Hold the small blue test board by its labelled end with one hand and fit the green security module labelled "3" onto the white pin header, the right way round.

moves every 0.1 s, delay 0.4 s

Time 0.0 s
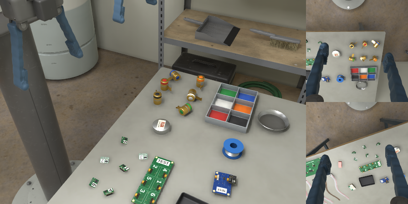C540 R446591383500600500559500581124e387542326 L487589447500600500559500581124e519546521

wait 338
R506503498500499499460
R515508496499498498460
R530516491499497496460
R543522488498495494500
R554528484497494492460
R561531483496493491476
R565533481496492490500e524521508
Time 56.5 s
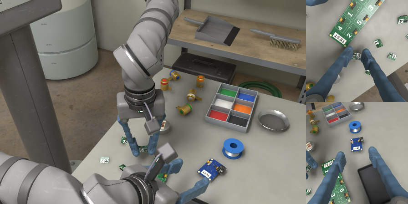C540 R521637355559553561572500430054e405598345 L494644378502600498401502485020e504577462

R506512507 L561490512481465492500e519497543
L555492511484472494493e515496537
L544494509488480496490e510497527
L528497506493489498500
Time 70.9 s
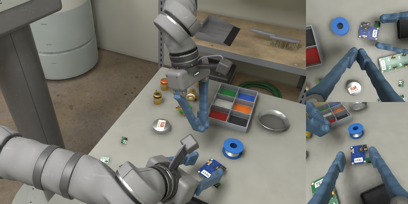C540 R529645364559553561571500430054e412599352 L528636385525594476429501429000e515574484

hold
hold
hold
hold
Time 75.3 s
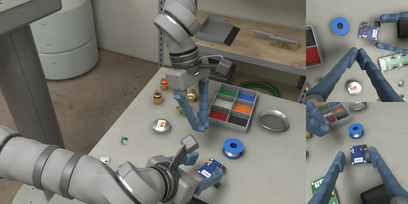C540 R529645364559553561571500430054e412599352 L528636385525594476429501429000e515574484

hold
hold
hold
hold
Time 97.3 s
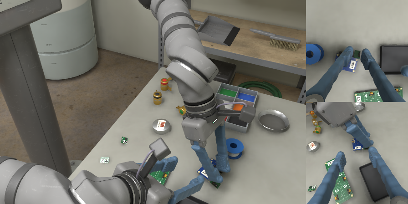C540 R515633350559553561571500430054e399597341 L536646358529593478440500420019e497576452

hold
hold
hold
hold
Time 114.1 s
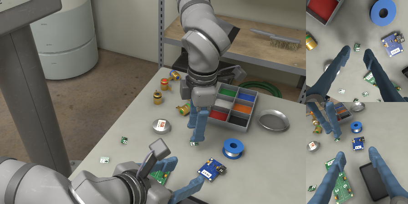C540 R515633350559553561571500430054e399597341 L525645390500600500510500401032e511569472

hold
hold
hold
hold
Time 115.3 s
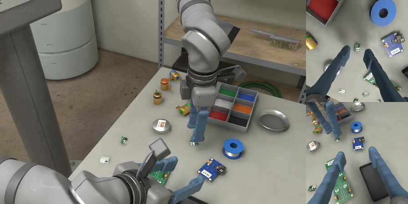C540 R515633350559553561571500430054e399597341 L525645390500600500510500401032e511569472

hold
hold
hold
hold
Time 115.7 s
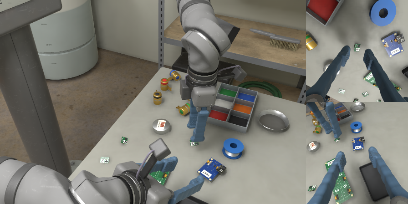C540 R515633350559553561571500430054e399597341 L525645390500600500510500401032e511569472

hold
hold
hold
hold
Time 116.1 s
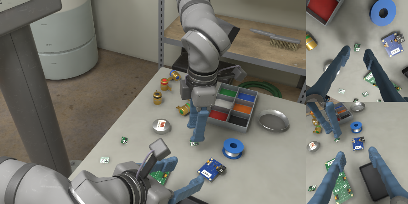C540 R515633350559553561571500430054e399597341 L525645390500600500510500401032e511569472

hold
hold
hold
hold
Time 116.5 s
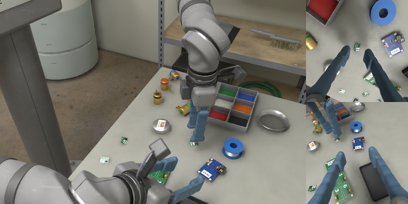C540 R515633350559553561571500430054e399597341 L525645390500600500510500401032e511569472

hold
hold
hold
hold
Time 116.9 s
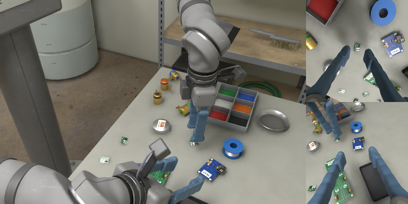C540 R515633350559553561571500430054e399597341 L525645390500600500510500401032e511569472

hold
R505500505 L500500500500504500500
R512501511 L500501500500509500500
R522502522500499500500 L500501500500519500500
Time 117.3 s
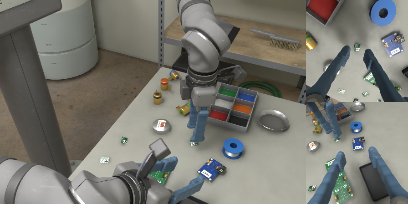C540 R515633350559553561571500430054e399597341 L525645390500600500510500401032e511569472

R530505529500498500500 L500502499500528500500
R532510531 L500502499500536500500
R528517528 L500502499500541500500
R520524520 L500501498500543500500
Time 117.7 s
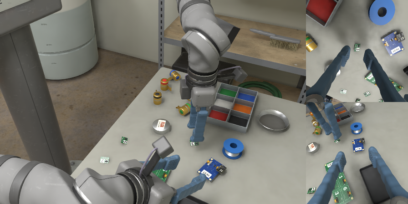C540 R518633353559553561572500430054e401597342 L525645391500600500502500400032e511569472

R512527512 L500502498500544500500
R507525506 L500502498500544500500
R503519503 L500503499500544500500
R502511502 L500502499500544500500
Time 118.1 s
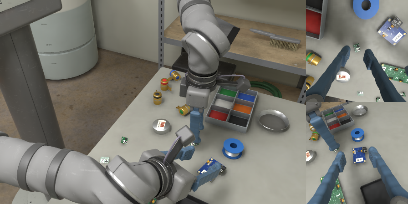C540 R527637362558553562573500432054e411596349 L525646390500600500461500408032e511567471

L500502499500544500500
R500502500 L500502498500542500500
R500501500 L501502498500539500500
L501502499500531501500
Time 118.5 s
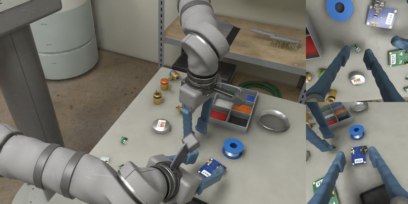C540 R529644364558553562573500431054e413598353 L525647390500600500422500437032e511565470

L500501499500523501500
L500501500500514500500
hold
L500500500
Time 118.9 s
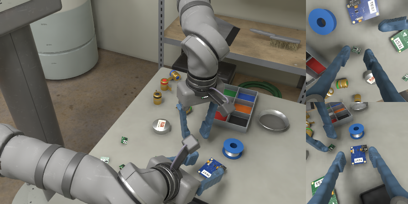C540 R529645364558553562573500431054e414598353 L525647389500600500403500476032e510564469

hold
hold
hold
hold
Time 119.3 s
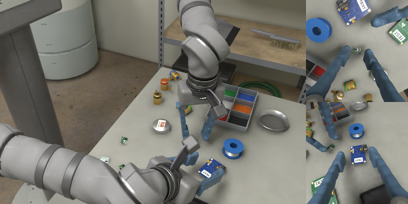C540 R529645364558553562573500431054e414598353 L525647389500600500401500488032e510564469

hold
hold
hold
hold
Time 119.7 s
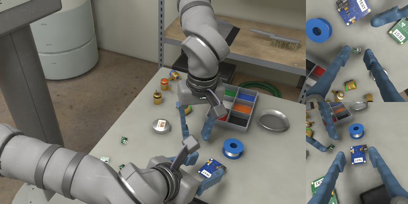C540 R529645364558553562573500431054e414598353 L525647389500600500401500488032e510564469

hold
hold
hold
hold
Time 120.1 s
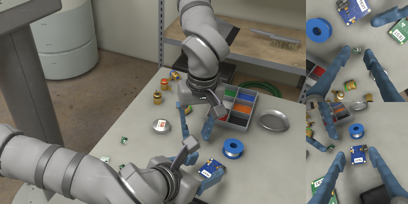C540 R529645364558553562573500431054e414598353 L525647389500600500401500488032e510564469

hold
hold
hold
hold
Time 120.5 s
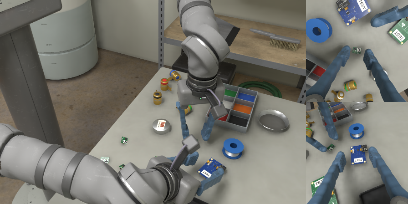C540 R529645364558553562573500431054e414598353 L525647389500600500401500488032e510564469

hold
R501504501500500500494 L500503500500500500496
R502509502 L500506500
R503515503 L500511500
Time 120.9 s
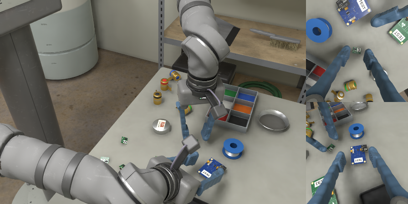C540 R529645364558553562573500431054e414598353 L525647389500600500401500488032e510564469

R503518503 L500514500
R502516502 L500516500
R501512501 L500516500
L500512499
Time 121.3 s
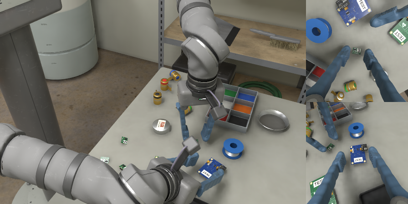C540 R529647364558553562573500431051e415598354 L525649389500600500401500488032e510565469

L500508499
hold
R500501500
hold
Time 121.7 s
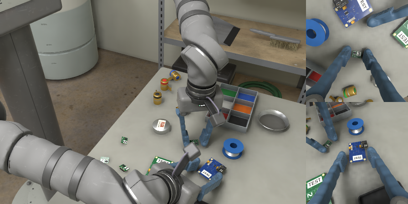C540 R530651365558553562573500431048e417598356 L525653389500600500401500488028e509567468

hold
hold
hold
hold
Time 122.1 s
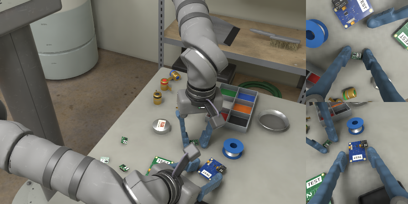C540 R530651365558553562573500431047e417598356 L525654389500600500401500488028e509568468

hold
hold
hold
hold
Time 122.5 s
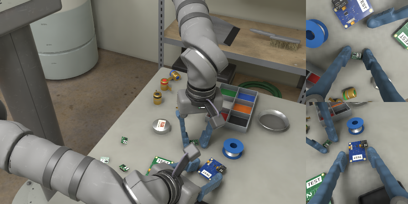C540 R530651365558553562573500431047e417598356 L525654389500600500401500488028e509568468

hold
hold
hold
hold
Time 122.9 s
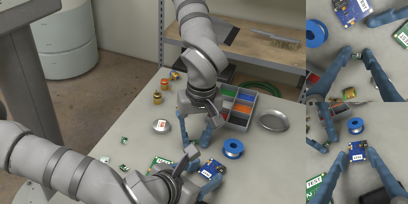C540 R530651365558553562573500431047e417598356 L525654389500600500401500488028e509568468

hold
hold
hold
hold
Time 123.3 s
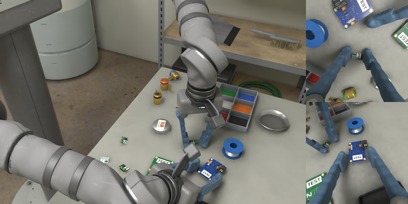C540 R530651365558553562573500431047e417598356 L525654389500600500401500488028e509568468

hold
hold
hold
hold
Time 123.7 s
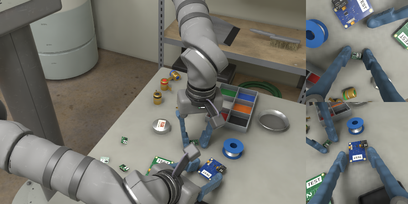C540 R530651365558553562573500431047e417598356 L525654389500600500401500488028e509568468

hold
hold
hold
hold
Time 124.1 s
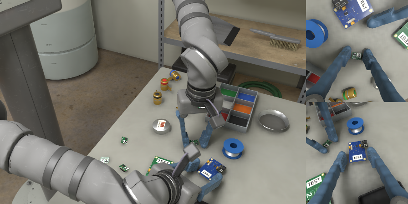C540 R530651365558553562573500431047e417598356 L525654389500600500401500488028e509568468

hold
R500501500500500500496 L500502500500500500497
hold
hold
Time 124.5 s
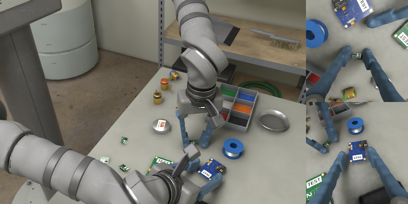C540 R530651365558553562573500431047e417598356 L525654389500600500401500488028e509568468

hold
hold
hold
L500502501500500500497
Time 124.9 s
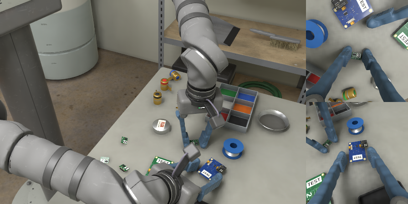C540 R530651365558553562573500431044e417598356 L525654389500600500401500488025e509568468

R500501500500500500497 L500502501500500500496
hold
hold
R500501500500500500490 L501502501500500500479
